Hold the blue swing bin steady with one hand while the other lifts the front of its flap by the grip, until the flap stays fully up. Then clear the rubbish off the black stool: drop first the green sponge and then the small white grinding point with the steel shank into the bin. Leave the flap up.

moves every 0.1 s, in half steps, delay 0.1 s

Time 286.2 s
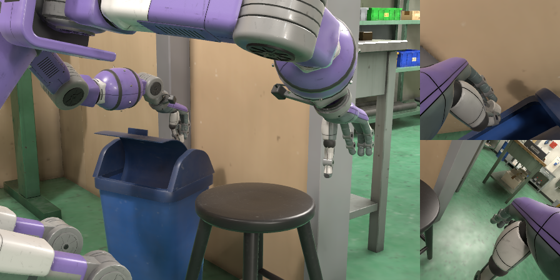C512 R564560501510599513561483577096t515488623i521606624m504607625r487607622e522493408 L476586669509599514447517417015t515470624i521440626m504440625r488445622e409535586

L500508498
hold
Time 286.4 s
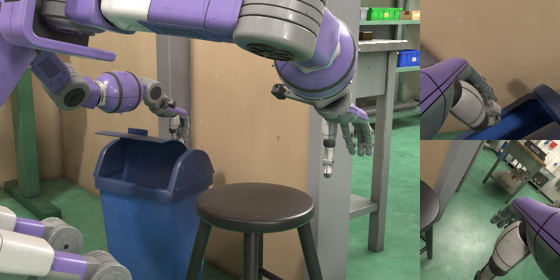C512 R564560501511599513561483577096t515488623i521606624m504607625r487607622e522493408 L476588669510599514447517417015t515470624i521440626m504440625r488445622e410535586

hold
Lt500492498i500506498m500502499
L500498500t500497500i500502500m500501500
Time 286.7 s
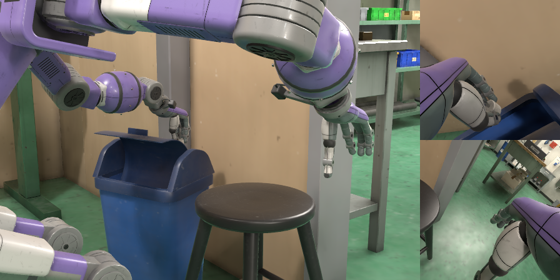C512 R564560501511599513561483577096t515488623i521606624m504607625r487607622e522493408 L476588669509599514447517417015t515470624i521440626m504440625r488445622e410535586

L500496500t500501500i500499500m500499500r500499500
L500492500t500501500i500499500m500499500r500498500
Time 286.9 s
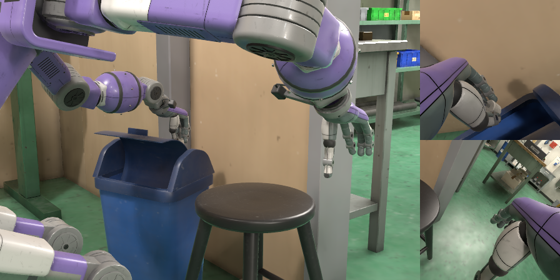C512 R564560501511599513561483577096t515488623i521606624m504607625r487607622e522493408 L476588669509599514447517417017t515471624i521439626m504440625r488445622e410535586

L500474500t500502500i500498500m500498500r500497500
L500450500t500502500i500497500m500497500r500497500e479492511
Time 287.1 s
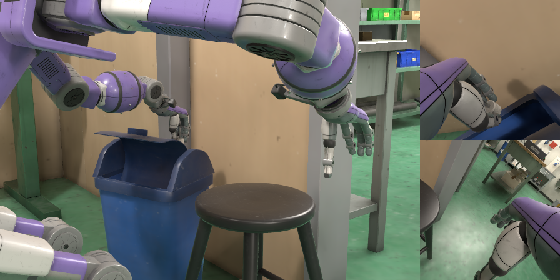C512 R564560501510599513561483577096t515488623i521606624m504607625r487607622e522493408 L476587669509599514447517417019t515472624i521438626m504439625r488444622e410535586

L498424498t500505500i500493500m500493500r500493500
L498410494t500510500i500488500m500488500r500485500
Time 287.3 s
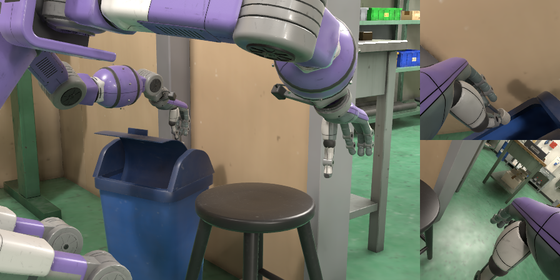C512 R564560501510599513561483577096t515488623i521606624m504607625r487607622e522493408 L476581669509598515447517417022t515473624i521436626m504437625r488442622e408534587

L493406482500500500500t500514500i500484499m500484500r500480500
L486412467t500517500i500483499m500483500r500478500
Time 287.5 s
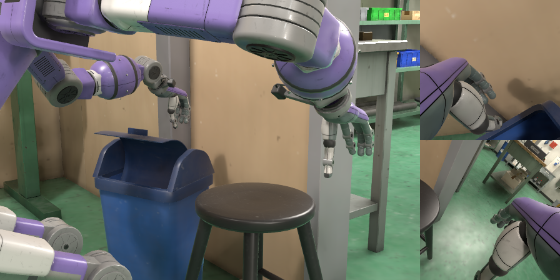C512 R564560501510599513561483577096t515488623i521606624m504607625r487607622e522493408 L476570668509598515447518417035t515479624i521429626m504429625r488433622e405533588

L476418453t500517500i500483500m500483500r500484500
L473430444t500510500r500487500
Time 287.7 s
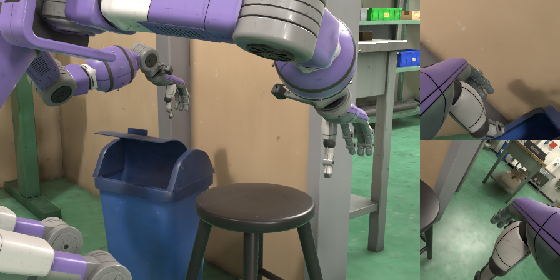C512 R564560501510599513561483577096t515488623i521606624m504607625r487607622e522493408 L474561664509598515448518417057t515490625i521418625m504418625r488419622e401533589

L475444449
L482462463
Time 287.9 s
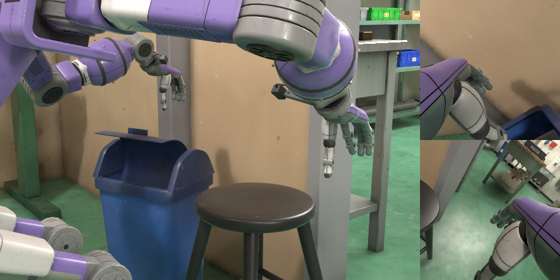C512 R564560501510599513561483577096t515488623i521606624m504607625r487607622e522493408 L471554658510598515448518417072t515497625i521410626m504410625r488411622e396533589

L489480479
hold
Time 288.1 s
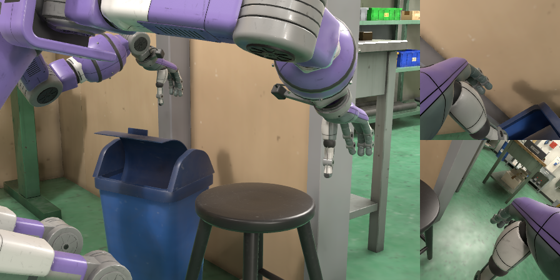C512 R564560501510599513561483577096t515488623i521606624m504607625r487607622e522493408 L469550654509598515448518417073t515497625i521409626m504410625r488409622e392533589

hold
hold
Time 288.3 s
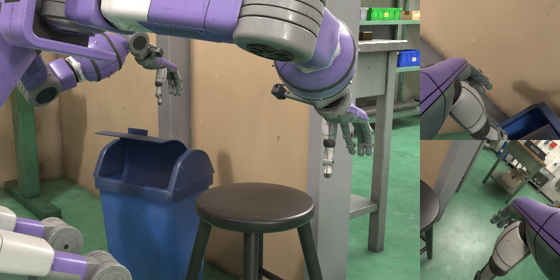C512 R564560501510599513561483577096t515488623i521606624m504607625r487607622e522493408 L469550654509598515447518417073t515497625i521409626m504410625r488409622e392533589

hold
hold
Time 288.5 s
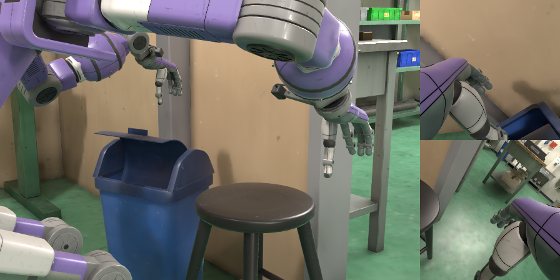C512 R564560501510599513561483577096t515488623i521606624m504607625r487607622e522493408 L469550654509598515447517417073t515497625i521409626m504410625r488409622e392533589

hold
hold
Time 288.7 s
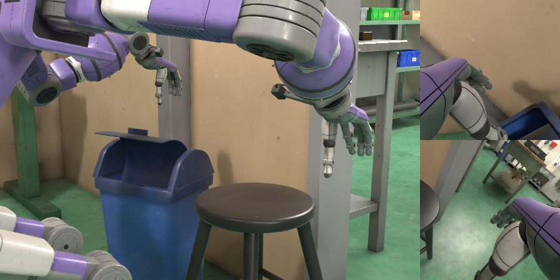C512 R564560501510599513561483577096t515488623i521606624m504607625r487607622e522493408 L469551654509598515447517417073t515497625i521409626m504410625r488409622e392533589

hold
hold
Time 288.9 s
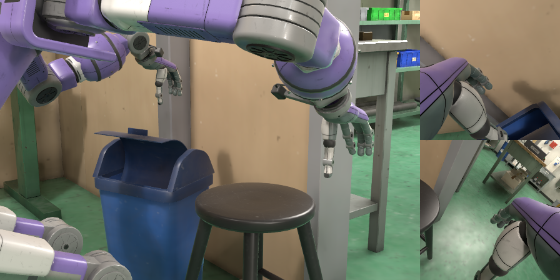C512 R564560501510599513561483577096t515488623i521606624m504607625r487607622e522493408 L469551654509598515447517417073t515497625i521409626m504410625r488409622e392533589

done
